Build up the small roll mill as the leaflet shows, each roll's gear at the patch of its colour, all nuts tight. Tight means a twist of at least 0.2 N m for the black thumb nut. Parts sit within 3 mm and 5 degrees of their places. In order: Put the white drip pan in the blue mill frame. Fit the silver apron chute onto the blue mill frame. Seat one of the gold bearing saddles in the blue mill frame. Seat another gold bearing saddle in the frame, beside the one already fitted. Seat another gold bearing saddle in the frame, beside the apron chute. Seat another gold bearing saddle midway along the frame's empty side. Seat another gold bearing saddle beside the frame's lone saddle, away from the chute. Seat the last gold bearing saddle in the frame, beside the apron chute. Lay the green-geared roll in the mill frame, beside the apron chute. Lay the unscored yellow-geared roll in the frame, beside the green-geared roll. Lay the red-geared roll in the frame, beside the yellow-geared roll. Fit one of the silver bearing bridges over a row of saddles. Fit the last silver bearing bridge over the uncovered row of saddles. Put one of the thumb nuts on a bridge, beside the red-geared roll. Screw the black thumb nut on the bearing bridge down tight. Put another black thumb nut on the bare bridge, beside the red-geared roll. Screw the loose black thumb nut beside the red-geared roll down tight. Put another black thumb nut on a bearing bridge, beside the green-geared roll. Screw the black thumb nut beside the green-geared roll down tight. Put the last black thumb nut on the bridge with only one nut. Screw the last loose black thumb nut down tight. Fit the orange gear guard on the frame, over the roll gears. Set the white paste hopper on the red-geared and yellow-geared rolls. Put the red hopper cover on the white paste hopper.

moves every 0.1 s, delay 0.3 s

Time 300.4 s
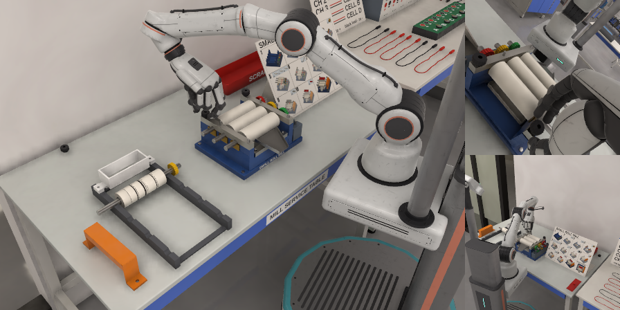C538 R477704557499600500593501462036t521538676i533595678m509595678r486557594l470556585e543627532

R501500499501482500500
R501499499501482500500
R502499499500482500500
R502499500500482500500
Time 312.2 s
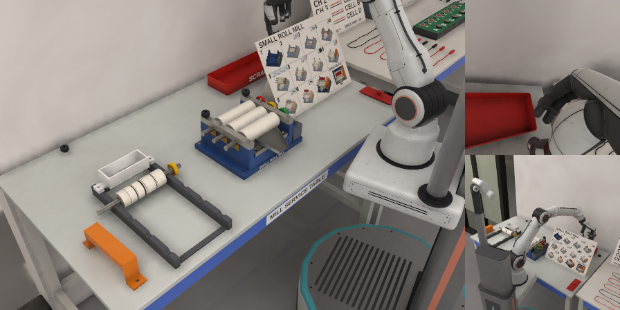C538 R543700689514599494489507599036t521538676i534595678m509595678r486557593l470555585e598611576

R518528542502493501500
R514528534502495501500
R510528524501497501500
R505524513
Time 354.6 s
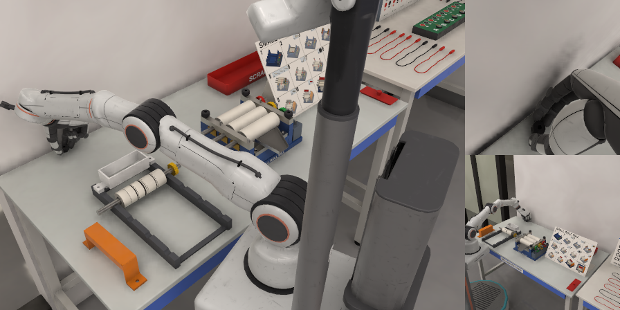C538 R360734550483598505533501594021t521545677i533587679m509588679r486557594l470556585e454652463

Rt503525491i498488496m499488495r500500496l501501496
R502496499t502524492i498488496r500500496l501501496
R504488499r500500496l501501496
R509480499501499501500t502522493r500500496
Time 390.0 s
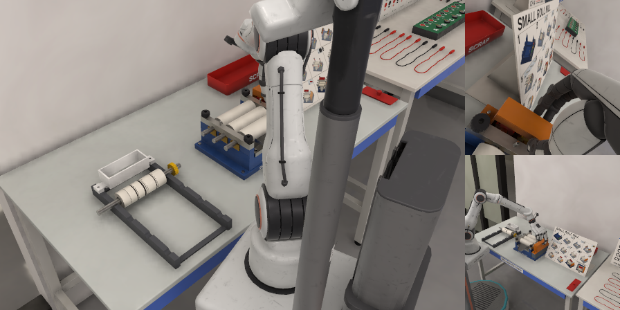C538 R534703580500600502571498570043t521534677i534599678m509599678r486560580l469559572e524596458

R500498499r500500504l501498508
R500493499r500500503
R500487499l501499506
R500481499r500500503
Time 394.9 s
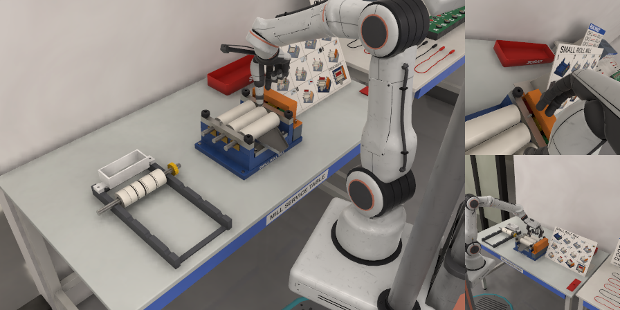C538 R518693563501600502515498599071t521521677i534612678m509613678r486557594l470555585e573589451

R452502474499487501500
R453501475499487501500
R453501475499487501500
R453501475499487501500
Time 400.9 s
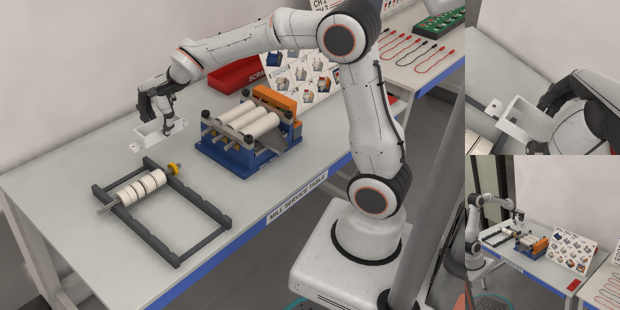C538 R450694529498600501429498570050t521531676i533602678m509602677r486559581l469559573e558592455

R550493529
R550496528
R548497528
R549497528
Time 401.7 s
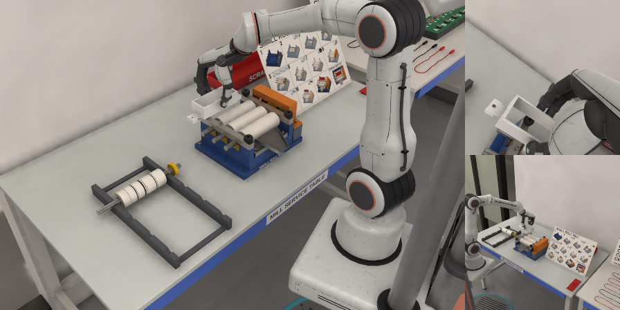C538 R491688553498600500429498570050t521531676i533602678m509602677r486560580l469559573e574589452

R520510511
R510511505
hold
hold
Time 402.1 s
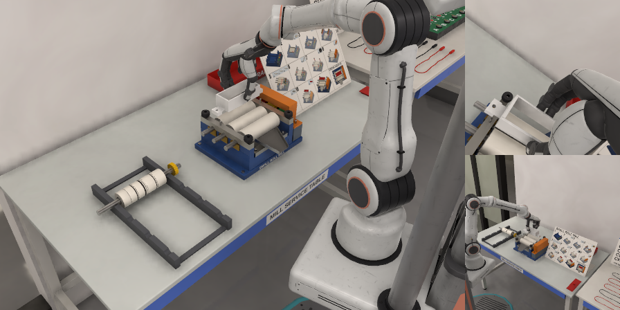C538 R505690561498600500429498570050t521531676i533602678m508602677r486560580l469559573e575589455

hold
hold
hold
R500499499
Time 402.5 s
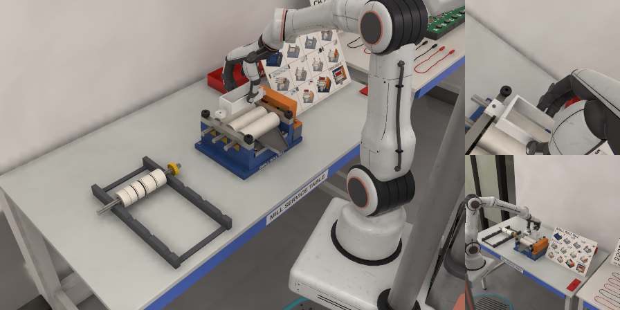C538 R506692562499600500429499570050t521531676i533602678m508602677r486560580l469559573e575589455

hold
R500499499
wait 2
R501504498
R501508497499500500500
R501509498
R501507500
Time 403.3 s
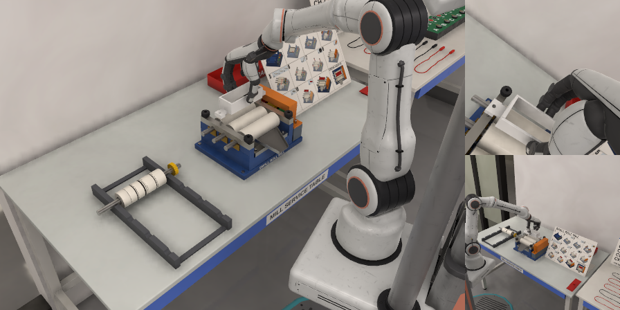C538 R506692562499600500429499570050t521531676i533602678m508602677r486560580l469559573e575589455

R501504500
R501501500500499500500
R500500498
R499500497
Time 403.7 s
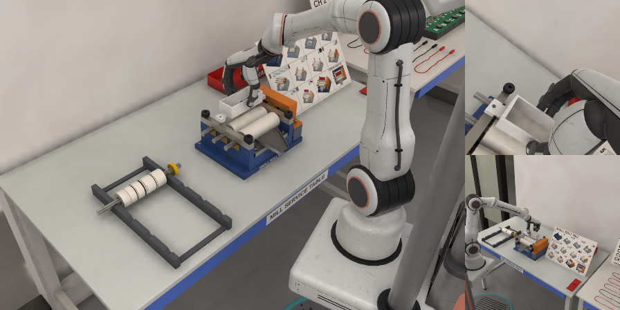C538 R506696561499600499429500570050t521531676i533602678m508602677r486560580l469559573e574589457

R499500498500501500500
R500500499500502500500
hold
R501500500
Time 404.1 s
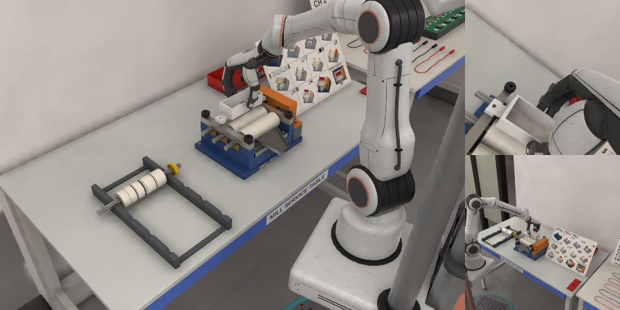C538 R506696561499600499428500570050t521531676i533602678m508602678r486560580l469559573e574589457

hold
R500500499500499500500
R500501499
hold
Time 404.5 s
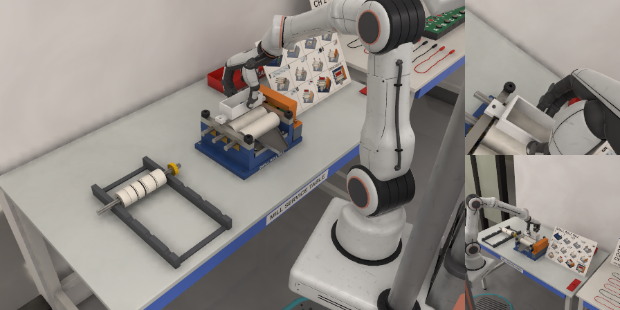C538 R506697561499600499429500571050t520531676i533602678m508602678r486560580l469559573e574589457

R500501499
hold
hold
R500496498
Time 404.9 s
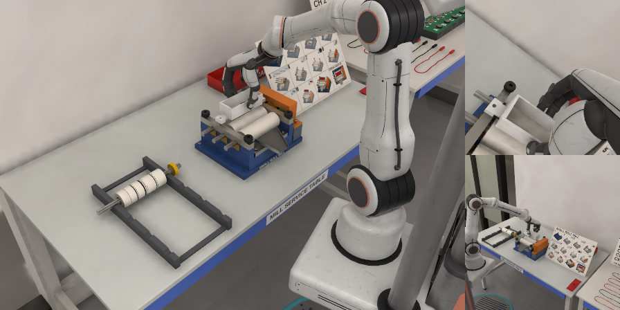C538 R506697562499600499429500570050t520531676i533602678m508602678r486560580l469559573e574590457

R500492498
R500490499
R501491500
R501494500
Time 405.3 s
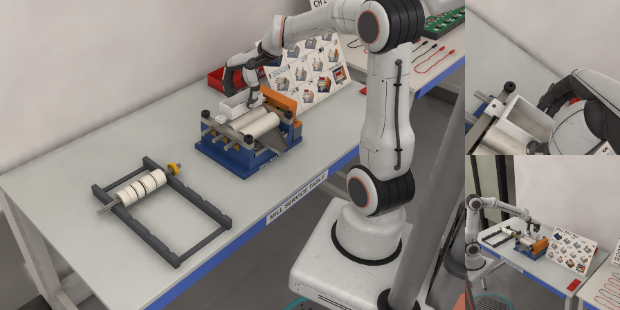C538 R506696561499600499429500570050t520531676i533602678m508602678r486560580l469559573e574589457

hold
hold
hold
R500502499501500500500
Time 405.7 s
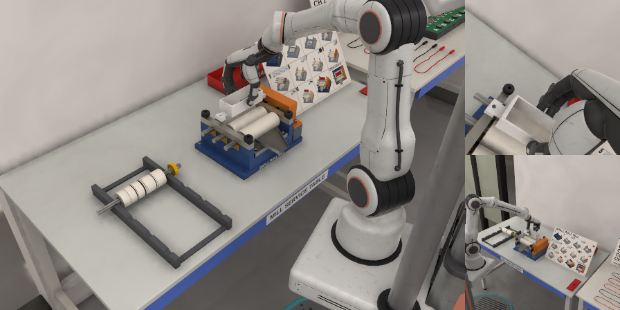C538 R506694561499600499429500570050t520531676i533602678m508602678r486560580l469559573e574589456

R500506499501501499500
R501505500501500499500
R501502500
R500500499
R499500498
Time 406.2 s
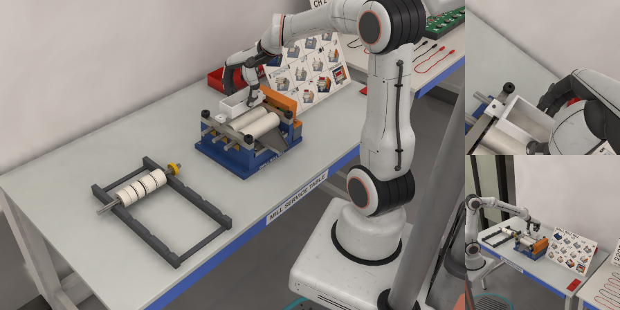C538 R506696561500600500429500570050t520531676i533602678m508602678r486560580l469559573e574589456

R499499498500501500500
R500499499
R501500500500501501500
R502500501
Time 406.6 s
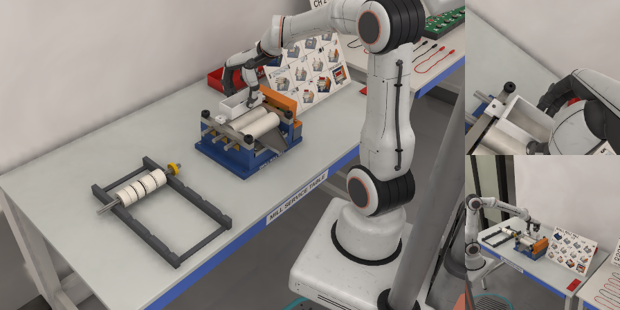C538 R506696561500600500429500571050t520531676i533602678m508602678r486560580l469559573e574589456

R501500500500500500500
R500500499
hold
R501501499
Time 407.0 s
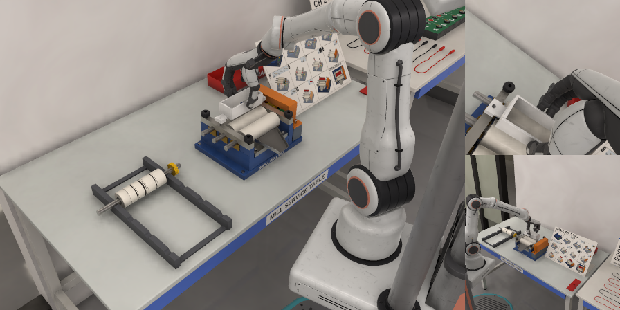C538 R506696562499600500430499571050t520531676i533602678m508602678r486560580l469559573e574589457

hold
hold
hold
hold
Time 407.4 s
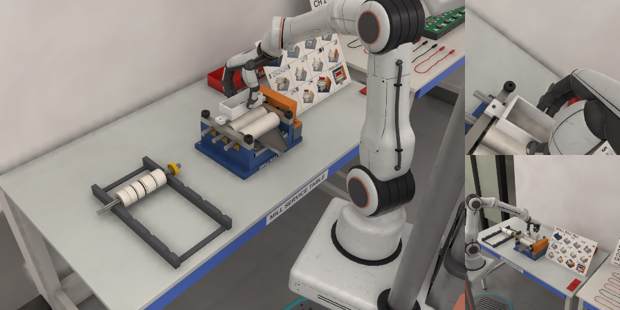C538 R506697561500600500430500571050t520531676i533602678m508602678r486560580l469559573e574589457

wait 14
R500504499t502519496i499490498m500491497
R500508499t500505500i500498500m500498500
R500506499t500499500i500501500m500501500
Rt500499500i500502500m500502500
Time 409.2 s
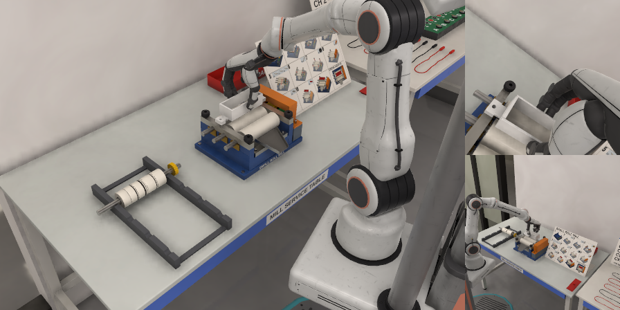C538 R506698561500600500430500571050t520531676i533602678m509602678r486560580l469559573e574590457

Rt500499500i500502500m500502500
Rt500498500i500502500m500502500
Rt501493500i500506500m500506500r500499502l500499502
Rt501494500r500498506l500500504
Rt501496500r500499505l500498505
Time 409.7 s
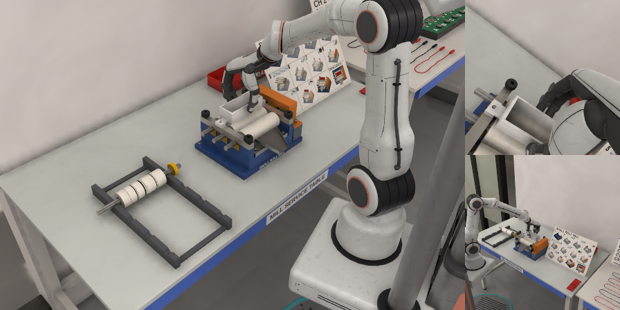C538 R506700561500600500430500571055t520528677i533605678m509605678r486560580l469559573e573590458

Rr500498509l501497508
hold
Rr500499507l500500504
R501496500r500500503l501500503
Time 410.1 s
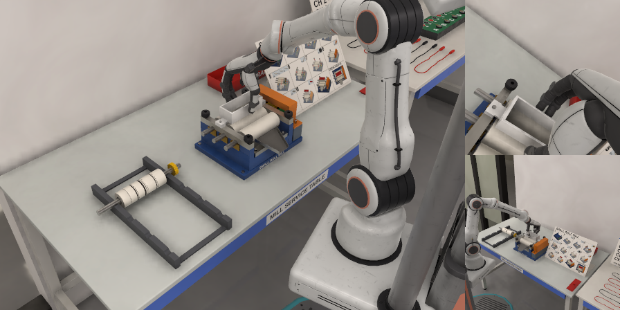C538 R506700561500600500430500571067t521522677i533610678m509610678r486559585l469558577e573590458

R501486500r500500502
R502477500t500505500i500496500m500495500r500500501l501499502
R506473502t500511500i500490500m500490500
R514476507500501500500t500512500i500488500m500488500
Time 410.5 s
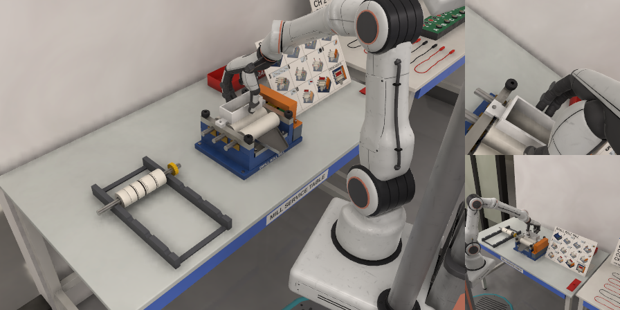C538 R506698561500600500430500571067t521522677i533610678m509611678r486557593l469556583e574589457

R525485513500503500500t500511500i500488500m500488500
R536493518500504500500t500503500i500495500m500495500
R543498522500504500500t500503500i500496500m500496500
R547501525500505500500t500503500
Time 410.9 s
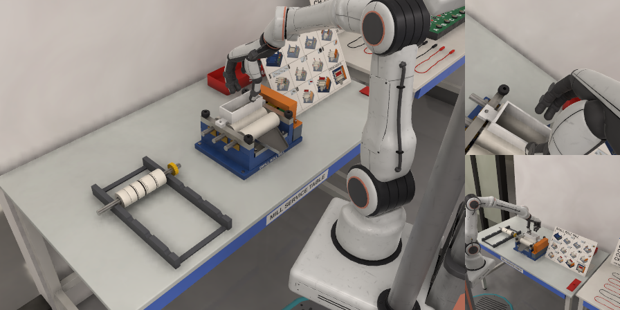C538 R510688564499600501430499572046t521533677i533600678m509600678r486557594l470556585e576589454

R548505525500506499500t500505499i500497499m500497499r500500499l501500499
R547508525500505499500t500501500i500499500m500499500r500500501l501500500
R546511524500505499500t500501500
R547514524500505499500r500500501
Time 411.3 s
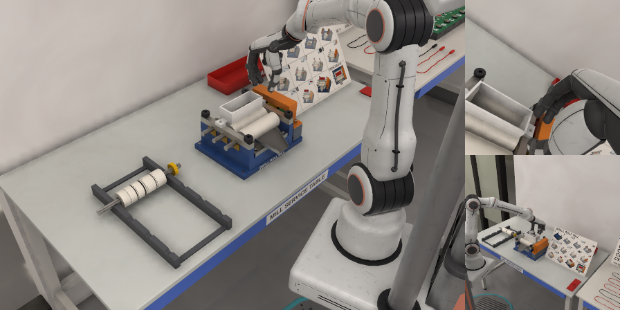C538 R529688574499600501436499577036t521537677i533595678m509595678r486557594l470556585e578589457

R546514524500505499500
R546514524501506499500
R546514524501506499500
R546514524501505499500
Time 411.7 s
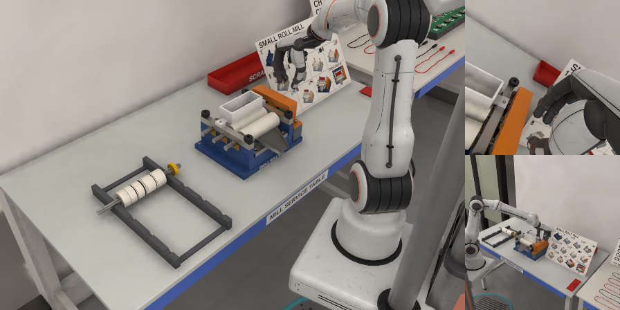C538 R550693585499600500441500581034t521539677i533594678m509594678r486557594l470555585e581592466

R545514524500505499500
R546514524500505499500
R545514523501505499500
R546514523501506499500
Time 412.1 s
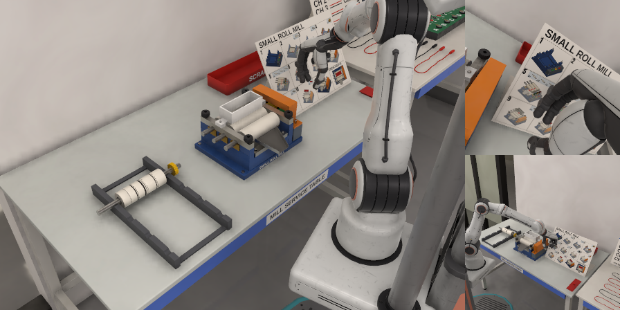C538 R570700596499600500448500585034t521539677i533594678m509594678r486557594l470555585e586596477

R546514524501506499500
R546514525501505499500
R546514524502505499500
R546513524502505499500
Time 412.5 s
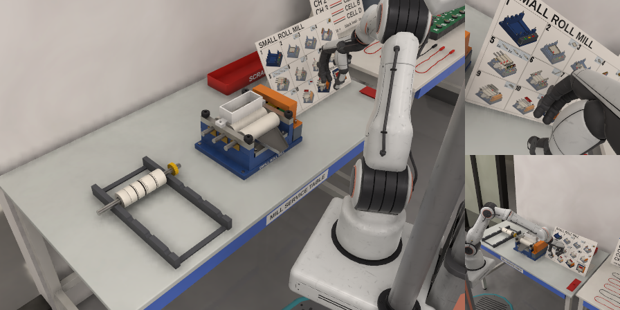C538 R590706606499600499455500589034t521539677i533594678m509594678r486557594l470555585e593602487

R546513524501506499500
R545514525501506499500
R544514524501505500500
R544513523501505499500
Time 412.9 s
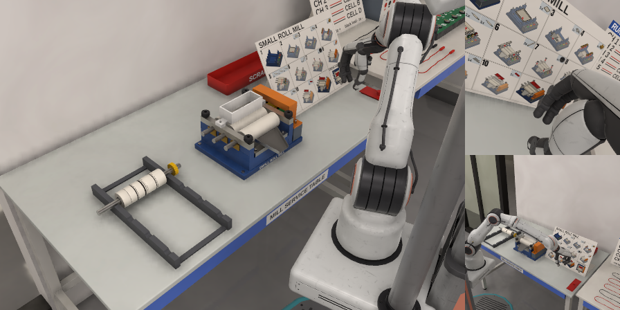C538 R610712617499600500462500592034t521539677i533594678m509594678r486557594l470555585e601612498

R542512523502505499500
R534510520502504499500
R526508514501503499500
R514504509501502499500
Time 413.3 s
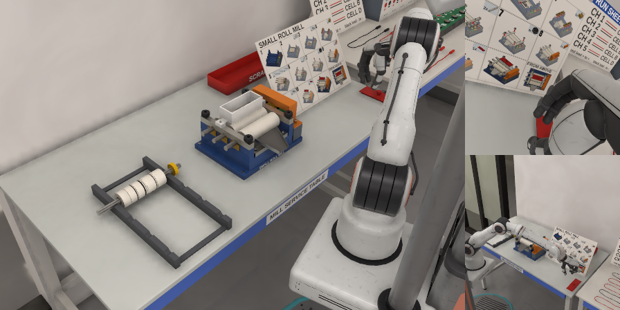C538 R630719628499600499469501595034t521539677i533594678m509594678r486557594l470555585e610626507

R506501504
hold
hold
hold
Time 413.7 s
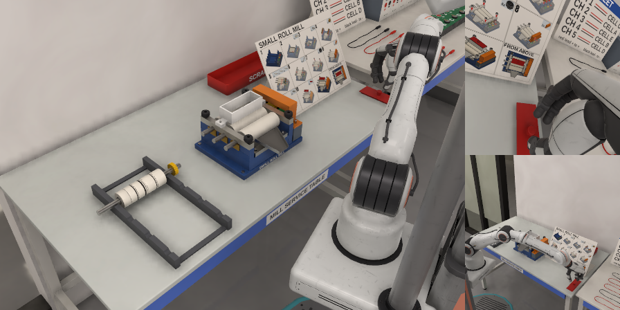C538 R640722633499600499472501596034t521539677i533594678m509594678r486557594l470556585e614634511

hold
R499499499
R498499499
hold
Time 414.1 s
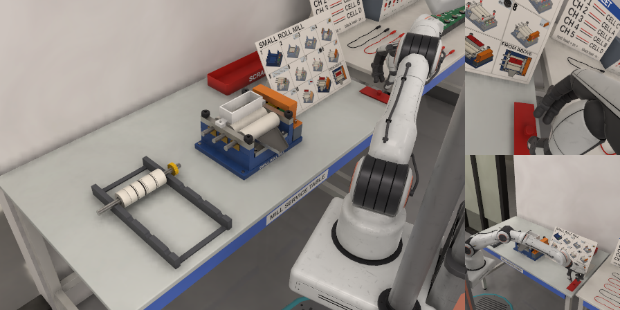C538 R640722633500600500473500596034t521539677i533594678m509594678r486557594l470555585e614634511

hold
hold
R498505501501501500500
R497512502
R498518501500501500500
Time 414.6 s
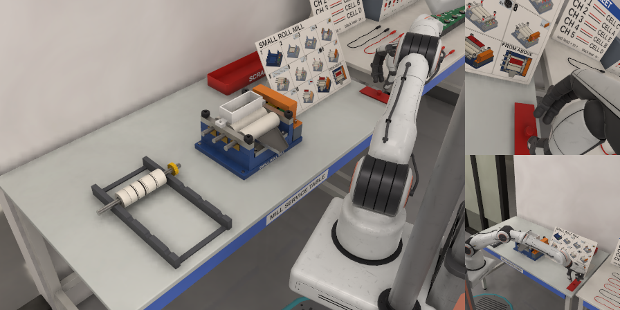C538 R640722633500600500473500596034t521539677i533594678m509594678r486557594l470555585e614633510

R499519500t500503500i500497500m500497500
R499515500t500505500i500495500m500495500
R499511499t500505500i500495500m500495500
R500505499t500504500i500496500m500496500
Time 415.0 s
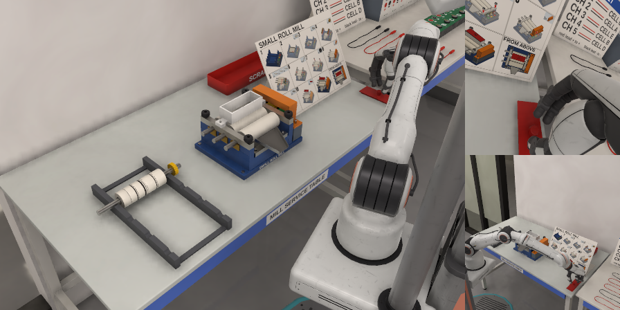C538 R639729634500600500474500597033t521539677i533593678m509593678r486557594l470555585e614636512

Rt500503499m500498499r500500499
Rt500501500m500499500
Rt500502500i500499500m500499500
Rt500500501i500498500
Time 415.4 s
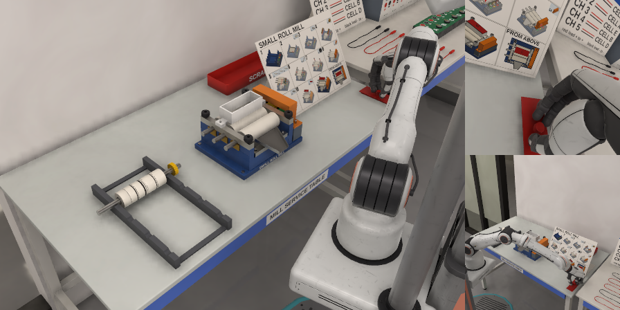C538 R639732634500600500474500597021t522545676i533588678m509588677r486557594l470555585e614637512

Rt500504500i500495500m500495500
Rt500505500i500495500
Ri500495500m500495500
Rt499504500i500494500m500495500
Rt499500500i500499500m501500500
Rt500505499i499498499m500498499l500500499
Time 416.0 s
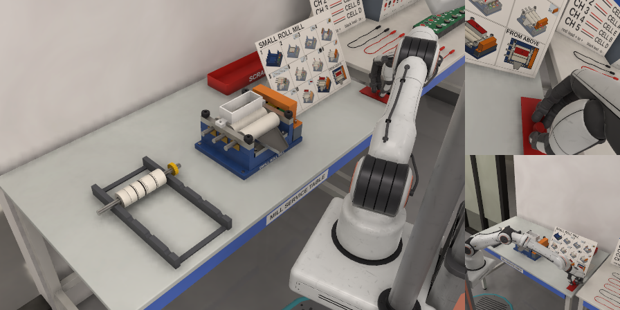C538 R639732634500600501474499597013t522549677i534583678m509583678r486557594l470555585e614637512

Rt501510497i499497498m500497498r500500496l500500497
R499498499t501512496i499495498m499495497l501500496
R494490497500502500500r500500496l501501496
R488482494501504500500t501511497i499493498m500494498r500500496l501501496
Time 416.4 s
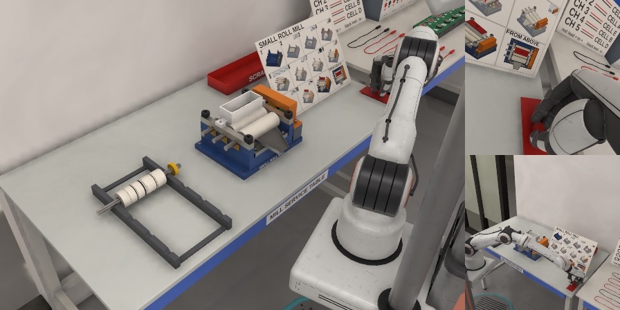C538 R639732634500600501474499597011t522550677i533581678m509582678r486557593l470556583e614637512

R476477487501507500500r500500496
R465477480500511500500r500501496l500501497
R457478477499513499500r500501496l500501497
R455479476499514499500
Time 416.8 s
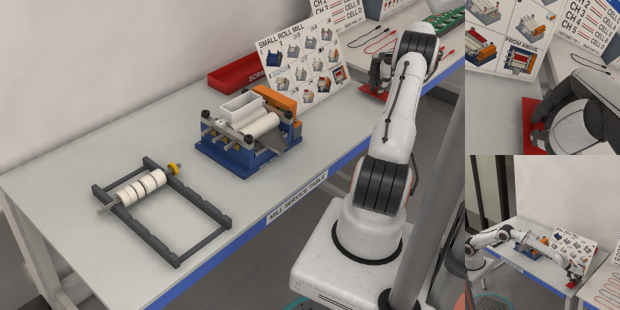C538 R634726632499600501480498598009t522551676i534581678m509582678r486557587l470557578e610628508

R458480477499514500500r500501496l500501497
R460481477499513500500
R463483479499512500500
R463483480499511500500r499502498l500501498
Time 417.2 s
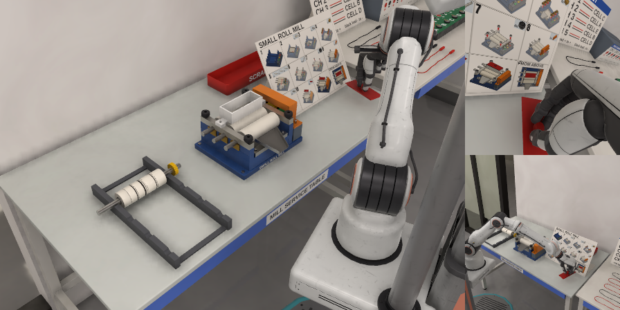C538 R616718622500600502502498600009t522551677i534581678m509582678r486558583l470558575e597610496

R465483481499511500500
R464483480499511500500
R463483480498512499500r500502499
R461482479498513499500
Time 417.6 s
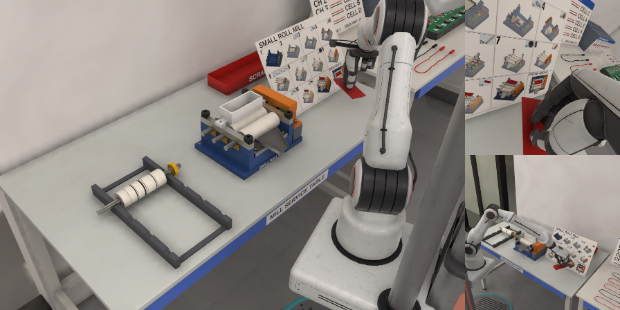C538 R600711613499600502520498598009t522551677i534581678m509582678r486559580l469559573e588601486

R458480477499514500500
R456479476499514500500
R455479476499514500500
R454479475499515500500
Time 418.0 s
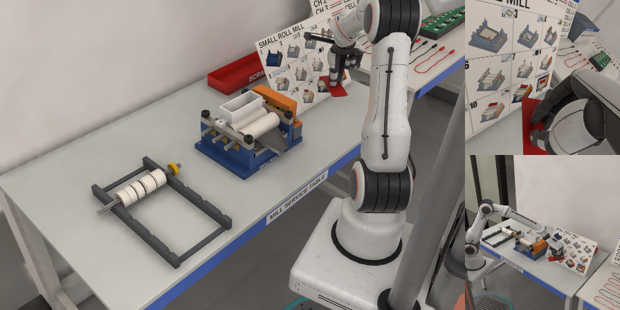C538 R583703604499600502539498592009t522551677i534581678m509582678r486561579l469559572e580595476

R454479475499515499500
R454481475498515500500
R453484475498516500500
R452486474498516500500
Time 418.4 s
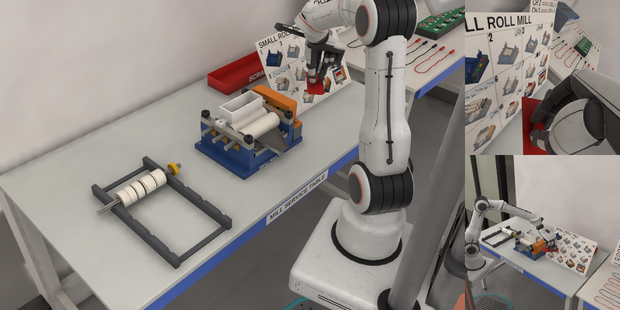C538 R564694593500600503558498581009t522551677i534581678m509582678r486561579l469559572e574593468

R452488474498515500500
R452490473498516500500
R451494473498516501500
R452498474498516501500
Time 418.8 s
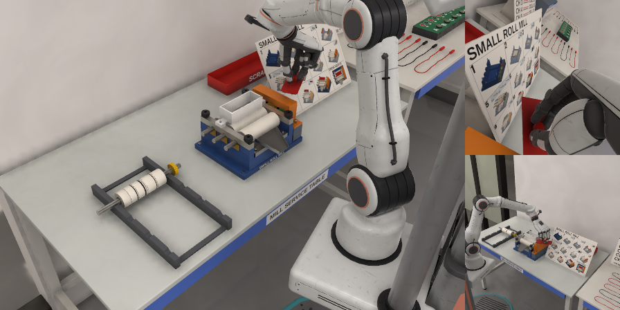C538 R544688582501600503576498565009t522551677i534581678m509582678r486561579l469559572e568593467

R451500474499516500500
R453500475499515500500
R456501476498514501500
R464501480498512501500
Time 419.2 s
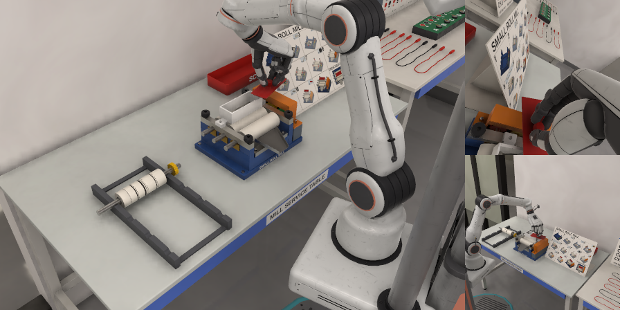C538 R523686571501600503590498544009t522551677i534581678m509582678r486561579l469559572e557597471

R474502485499509501500
R485501492499505501500
R494500496
hold
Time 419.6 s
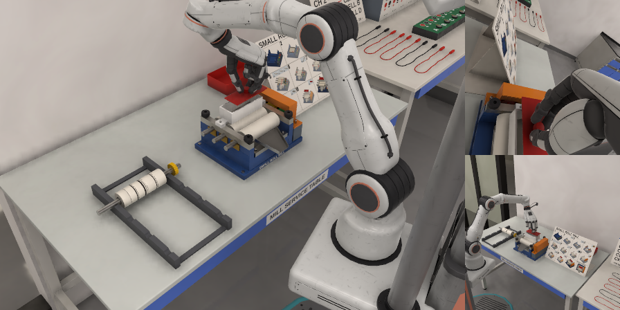C538 R507687562501600502596498528009t522551677i534581678m509582678r486561579l469559572e547602475

hold
hold
hold
R501499500
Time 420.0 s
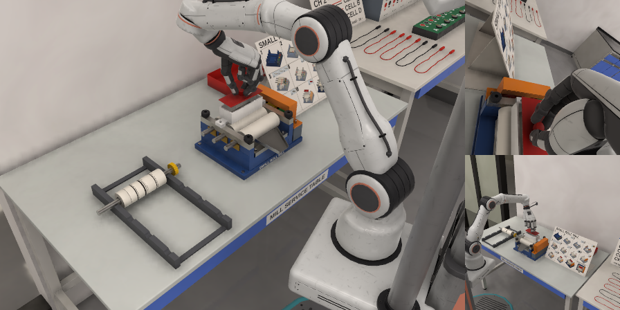C538 R505687561501600501597499526009t522551677i534581678m509582678r486561579l469559572e546603475

R502499500
hold
hold
hold
R501502500499499499500
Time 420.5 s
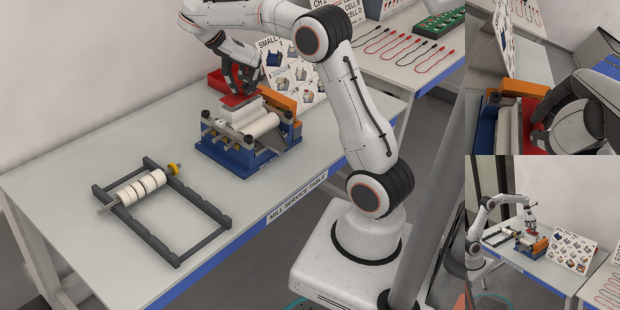C538 R505687561500600501597499526009t522551677i534581678m509582678r486561579l469559572e547603475

R500506499499498497500
R500508499499498497500t502511497i499495498m499494497
R500507499
R501506499
R501505499
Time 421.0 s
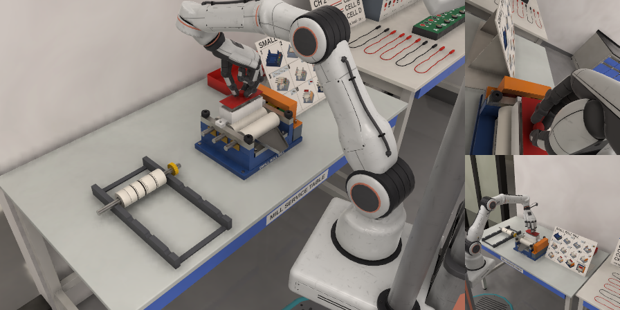C538 R505690561504600499596497528009t522551677i534581678m509582678r486561579l469559572e545604476

R501503499
hold
hold
R501503499499497500500
